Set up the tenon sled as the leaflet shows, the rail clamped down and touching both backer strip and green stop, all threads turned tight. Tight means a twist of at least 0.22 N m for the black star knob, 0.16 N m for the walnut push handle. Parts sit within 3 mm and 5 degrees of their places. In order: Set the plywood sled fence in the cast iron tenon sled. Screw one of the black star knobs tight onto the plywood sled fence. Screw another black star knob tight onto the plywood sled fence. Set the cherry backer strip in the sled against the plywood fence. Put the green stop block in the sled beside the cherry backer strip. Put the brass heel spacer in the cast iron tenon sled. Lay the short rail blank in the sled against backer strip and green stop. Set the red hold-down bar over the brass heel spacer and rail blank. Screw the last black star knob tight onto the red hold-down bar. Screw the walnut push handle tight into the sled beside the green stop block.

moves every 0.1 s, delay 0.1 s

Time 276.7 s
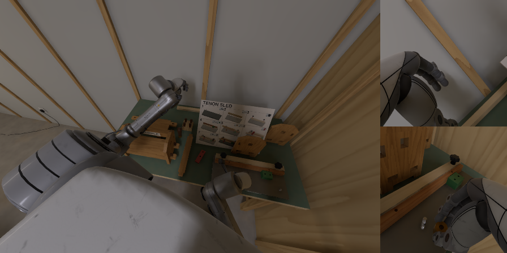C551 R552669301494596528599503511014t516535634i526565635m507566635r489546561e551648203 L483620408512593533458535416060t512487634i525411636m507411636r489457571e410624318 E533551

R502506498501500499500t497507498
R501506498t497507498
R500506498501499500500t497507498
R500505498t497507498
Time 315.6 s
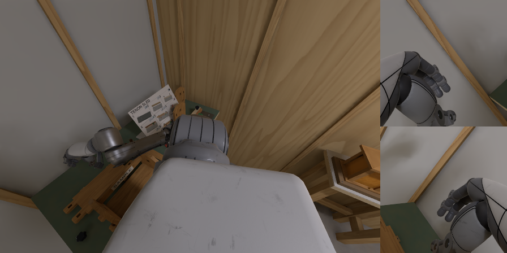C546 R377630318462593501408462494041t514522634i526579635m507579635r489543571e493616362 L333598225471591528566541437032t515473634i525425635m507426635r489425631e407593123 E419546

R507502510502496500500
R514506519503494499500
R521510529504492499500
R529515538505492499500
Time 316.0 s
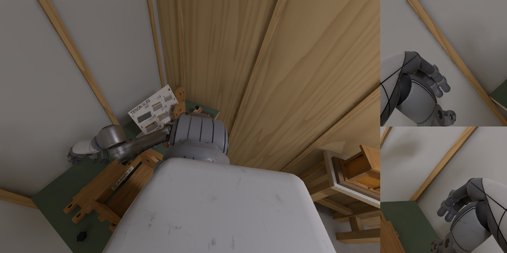C546 R380631322463593502408463488041t514522634i526579635m507579635r489543571e498612366 L333598225471591528566541437032t515473634i525425635m507426635r489425631e407593123 E419546

R535520543504493498500
R539523545503495497500
R540524545503498497500
R540524544503499497500
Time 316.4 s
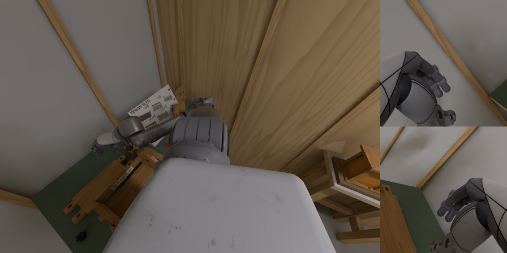C546 R393639340465594503409467477041t514522634i526579635m507579635r489543571e517596374 L333597225471591528566541437032t515473634i525425635m507426635r489425631e406593123 E419546

R540524543503499497500
R540524544503498496500
R541525543503497496500
R544525540503496495500
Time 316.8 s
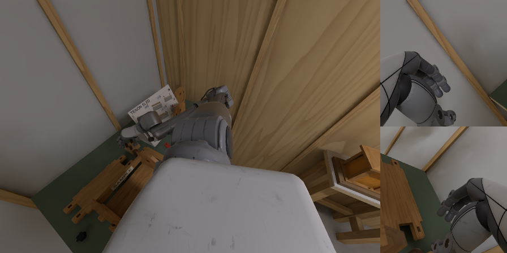C546 R412651362470595507408473472041t514522634i526579635m507579635r489543571e533578376 L333598225471591528566541437032t515473634i525425635m507426635r489425631e406593123 E419546

R547524535502493493500
R550523528502489490500
R553523523501485488500
R554521516500482486500
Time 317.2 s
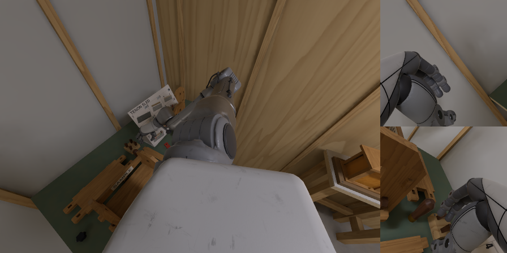C546 R433662376480598506410484459041t514522634i526579635m507579635r489543571e530558381 L333597225470591528566541437032t515473634i525425635m507426635r489425631e406593123 E419546

R553518512499481485500
R544518509498483487500
R534520505497487490500
R520519501498493494500
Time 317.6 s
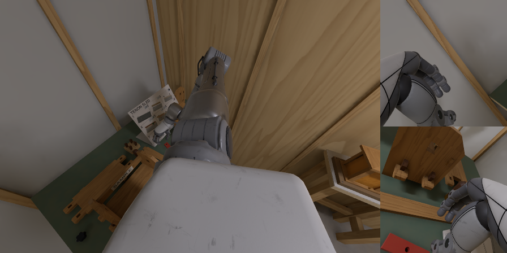C546 R454671381496600501422498438041t514522634i526579635m507579635r489543571e518550384 L333598225471591528566541437032t515473634i525425635m507426635r489425631e407593123 E419546

R508515499
R501509498
hold
hold
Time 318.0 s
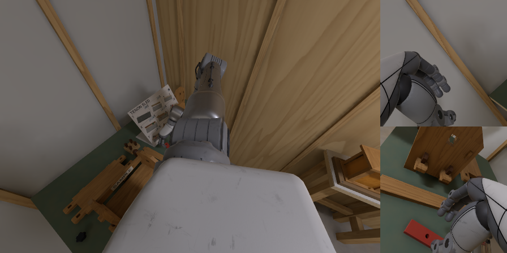C546 R457677382500600500424500435041t514522634i526579635m507579635r489543571e517554384 L333597225470591528566541437032t515473634i525425635m507426635r489425631e406593123 E419546

hold
hold
hold
R501499497
hold
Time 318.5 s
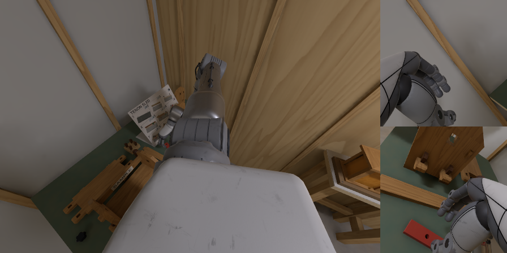C546 R457677381500600500424500435041t514522634i526579635m507579635r489543571e517554384 L333598225471591528566541437032t515473634i525425635m507426635r489425631e406593123 E419546

hold
hold
R501505499
R501512500i500499500m500499500
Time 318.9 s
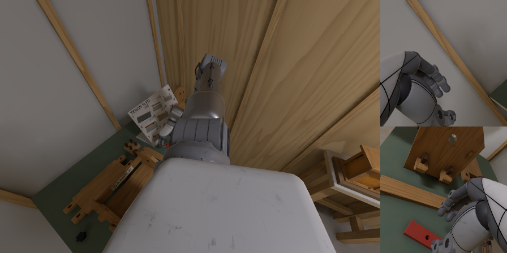C546 R457677381500600500424500435041t514522634i526579635m507579635r489543571e517554384 L333598225471591528566541437032t515473634i525425635m507426635r489425631e406593123 E419546

R501520500500499500500
R501524500t500501500
R501521500
R501515500
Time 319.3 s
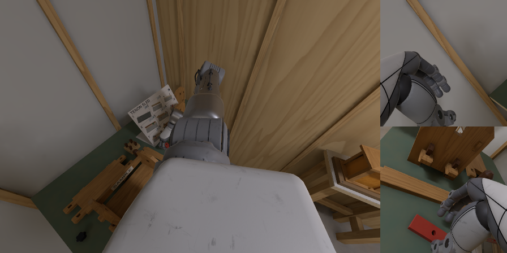C546 R457687381500600500424500434040t514523634i526579635m507578635r489543571e517565383 L333598225471591528566541437032t515473634i525425635m507426635r489425631e406593123 E419546

R501507499
hold
R501501498
hold
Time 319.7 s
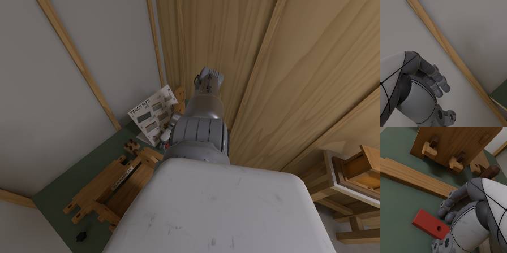C546 R456689382500600500425500434039t514523634i526578635m507578635r489543571e516567383 L333598225470591528566541437032t515473634i525425635m507426635r489425631e406593123 E419546

Rt500502500i500499500m500499500
Rt501505500i500495500m500495500
hold
Rm500495500
Rt501506500i500495500m500495500
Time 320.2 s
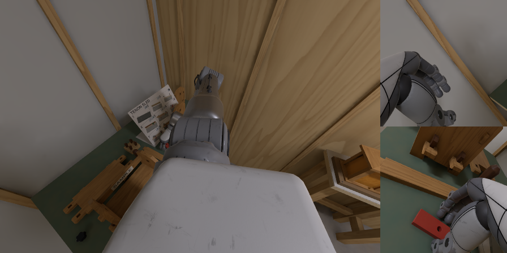C546 R457689382500600500425500434034t514524634i526574635m507573635r489543571e516567383 L333598225471591528566541437032t515473634i525425635m507426635r489425631e406593123 E419546

Ri500495500m500495500
Rt501506500i500495500m500495500
Rt501507500i500495500m500495500
Rt501508499i500495500m500495500
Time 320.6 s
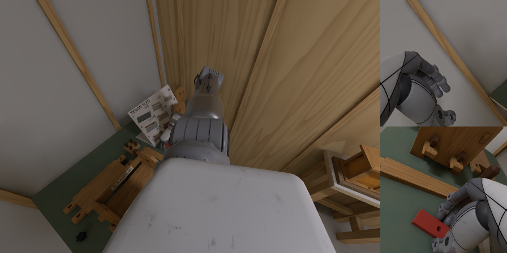C546 R457689382501600501425501434027t514525635i526569635m507568635r489543571e516566383 L333598225470591528566541437032t515473634i525425635m507426635r489425631e406593123 E419546

Rt501504499i500495500m500500499
Rt501507498i499499499m500499499
Rt502513498i499497499m500496499r500500499
Rt502519496i499495498m500493498r500500497
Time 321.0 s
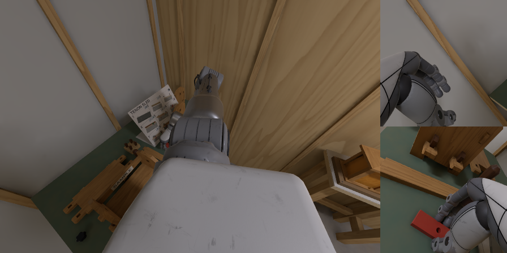C546 R457689382500600500425501434025t514525635i526567635m507567635r489543571e516566383 L333598225471591528566541437032t515473634i525425635m507426635r489425631e406593123 E419546

Rt502520496i499493498
Rt502519496m499493497r500500497
Rt502519496r500500497
Rt502519496r500500497
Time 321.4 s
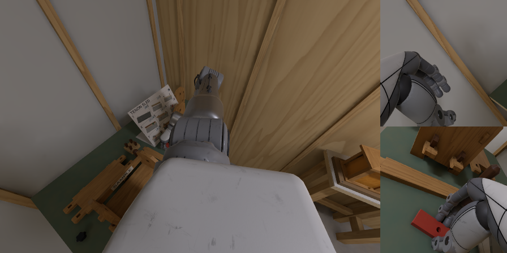C546 R457689382501600501425501434023t515527635i526566635m507566635r489543567e516566383 L333598225470591528566541437032t515473634i525425635m507426635r489425631e406593123 E419546

Rt502519495m500493497r500500497
Rt502519495r500501497
R500500498t502519495r500501497
R500496498t501518496
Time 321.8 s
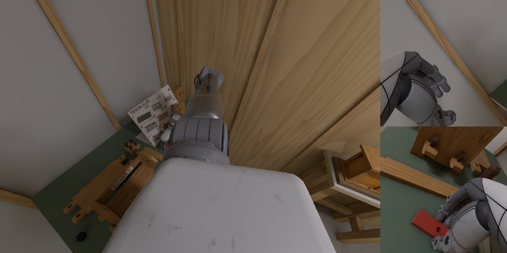C546 R457689382501600501425501434023t515527635i526567635m507566635r489544563e516566383 L333598225470591528566541437032t515473634i525425635m507426635r489425631e406593123 E419546

R500490498t501518496r500501498
R501480499t501518496m500492497
R502474499t501518496r500501499
R501477498t501517496r499502499
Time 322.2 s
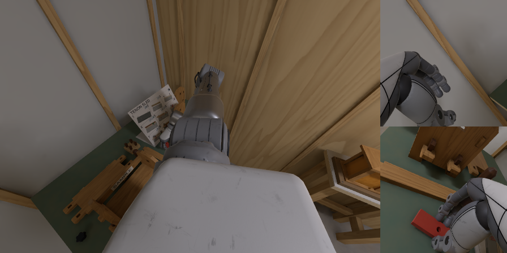C546 R457684381500600500425500434023t515527635i526567635m507566635r489545561e517560383 L333598225471591528566541437032t515473634i525425635m507426635r489425631e406593123 E419546

R501484498t501517496
R501491499t501517496
Rt501517496
Rt501517496m499491496
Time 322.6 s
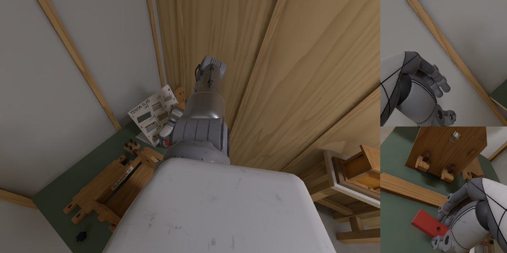C546 R457678382500600500425500434023t515527635i526567635m507566636r488547560e517556384 L333598225471591528566541437032t515473634i525425635m507426635r489425631e406593123 E419546

Rt501517496
R501499499500501500500t501517496
R500497499501506501500t501517496
R499495498502512502500t501517496
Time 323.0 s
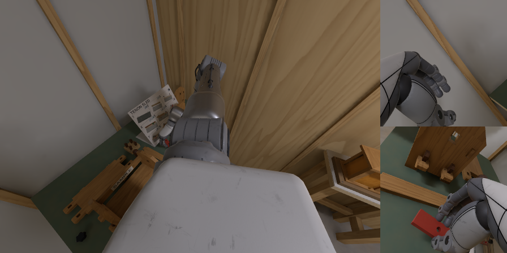C546 R457678382500600500424500435023t515527635i526567635m507566635r488547560e517556384 L333598225471591528566541437032t515473634i525425635m507426635r489425631e406593123 E419546

R499494498502521504500t501517496e531503493
R498493497502528505500t501517496
R501491498502531506500t501517496
R502490500502532506500t501517496
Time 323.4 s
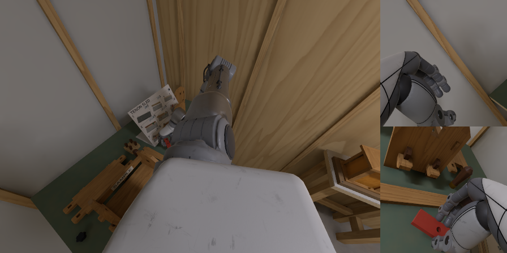C546 R455676381495600503407496464023t515527635i526567635m507566635r488547560e537560378 L333597225471591528566541437032t515473634i525425635m507426635r489425631e406593123 E419546

R503490502501533506500t501517496
R502490503501534506500t501517496
R502490503501534505500t501517496
R504490503501534505500t500517496
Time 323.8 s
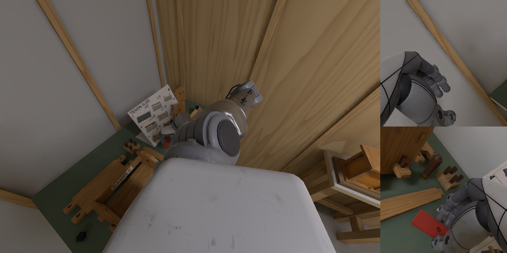C546 R455672382490599507401489511023t515527635i526567635m507566635r488547560e561586357 L333597225471591528566541437032t515473634i525425635m507426635r489425631e406593123 E419546

R505490503501533505500t500517496e517566438
R506491503501533505500t500517496e505561441
R507491504500533504500t500517496e494558443
R508491505500533504500t500517496e485553448
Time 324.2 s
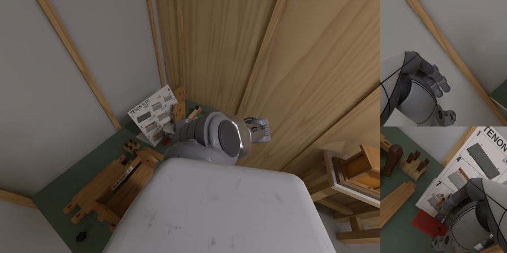C546 R457668385488598512419483556023t515527635i526567635m507566635r488547560e565611333 L333597225471591528566541437032t515473634i525425635m507426635r489425631e406593124 E419546

R509491505501533504500t500517496e478548453
R511491506501533503500t500517496e473543459
R512490507501533503500t500517496e468538466
R513491508501533503500t500517496
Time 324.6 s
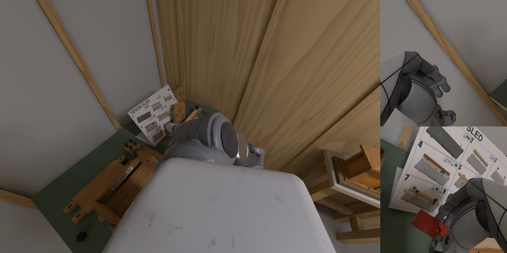C546 R462665388489598517454480587023t515527635i526567635m507566635r488547560e556628316 L333598226471591528566541437032t515473634i525425635m507426635r489425631e406593124 E419546

R514491508501533503500t500517496
R515491509501533502500t500517496
R518493512500533502500t500517496e460522491
R523495516499533503500t500517496e464516499
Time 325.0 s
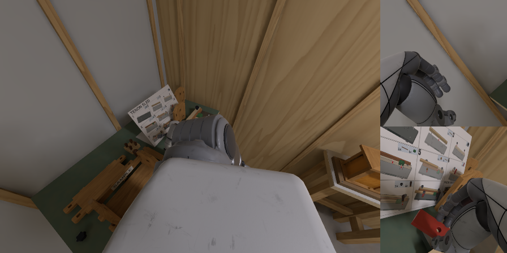C546 R468661392493597521495478597023t515527635i526567635m507566635r488547560e545637308 L333598226471591528566541437032t515473634i525425635m507426635r489425631e406593124 E419546

R533498523496530502500t500517496
R542501529492526500500t500517496
R546505532489518499500t500517496
R546508532487511498500t500517496
